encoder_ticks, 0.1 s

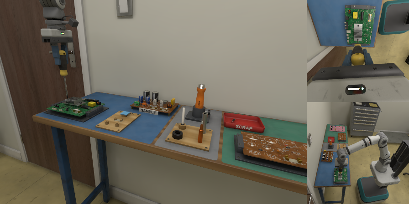R joints -11 23 87 0 69 -80, 604 102 206, 1 1 -100, -100 -1 -1, 31. Torso joints 402. Base. Camera 11 -457 294, 91 26 -33, 28 -96 2
1928,2312,3044,2051,2832,1139,31,402,0,0,2048

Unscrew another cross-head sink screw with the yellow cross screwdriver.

1927,2312,3043,2048,2832,1493,22,402,0,0,2048
